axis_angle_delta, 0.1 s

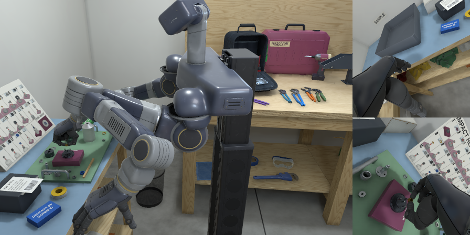R 546 -157 82, 3 -20 -98, 100 -1 3, 0, tips 18 35 106, 19 56 108, 7 44 67, -10 42 60, -22 40 55. L 296 407 183, 0 0 -100, -100 0 0, 96, tips 15 12 123, 21 -106 124, 4 -106 125, -13 -107 122, -28 -104 102. Base. Camera 180 924 699, -8 -90 -42, -100 9 1

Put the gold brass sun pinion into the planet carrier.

right position: -0.1 0.2 -1.2; rotation: 0.59 -0.02 0.80 0.3; gripper: 0.0; thumb: 0.0 0.2 -0.1; index: 0.0 -0.3 -0.1; middle: 0.0 0.0 0.0; ring: 0.0 0.0 0.0; little: 0.0 0.0 0.0
left position: 0.0 0.0 0.0
